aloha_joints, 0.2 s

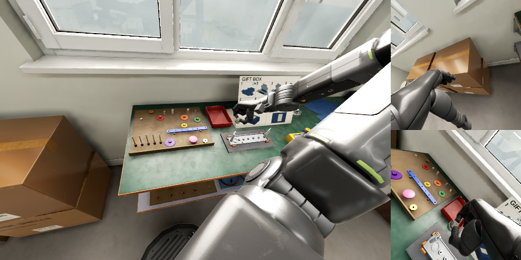R joints 21 142 -71 122 -118 -15 -124, 267 -558 162, 7 0 -100, 98 -21 7, 3, tips 18 34 106, 18 57 108, 6 45 63, -10 42 56, -22 42 51. L joints 110 66 -84 128 72 -83 63, 451 243 247, 0 0 -100, -100 0 0, 96, tips 15 12 123, 21 -106 124, 4 -106 125, -13 -107 122, -28 -104 102. Torso joints 197. Base. Head -46 41. Camera 121 -60 560, 42 -54 -73, -71 -70 10
[1.926, 1.153, -1.461, 2.238, 1.256, -1.455, 1.093, 1.00, 0.015, 0.012, 0.123, 0.021, -0.106, 0.124, 0.004, -0.106, 0.125, -0.013, -0.107, 0.122, -0.028, -0.104, 0.102, 0.359, 2.479, -1.239, 2.125, -2.059, -0.268, -2.165, 0.03, 0.018, 0.034, 0.106, 0.018, 0.057, 0.108, 0.006, 0.045, 0.063, -0.010, 0.042, 0.056, -0.022, 0.042, 0.051, 0.197, 0.000, 0.000, 0.000, -0.798, 0.721]

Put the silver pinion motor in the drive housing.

[1.926, 1.153, -1.461, 2.238, 1.256, -1.455, 1.093, 1.00, 0.015, 0.012, 0.123, 0.021, -0.106, 0.124, 0.004, -0.106, 0.125, -0.013, -0.107, 0.122, -0.028, -0.104, 0.102, 0.481, 2.352, -1.381, 2.072, -2.075, -0.240, -2.290, 0.00, 0.019, 0.046, 0.100, 0.021, 0.046, 0.101, 0.006, 0.045, 0.063, -0.010, 0.042, 0.056, -0.022, 0.042, 0.051, 0.197, 0.000, 0.000, 0.000, -0.797, 0.721]
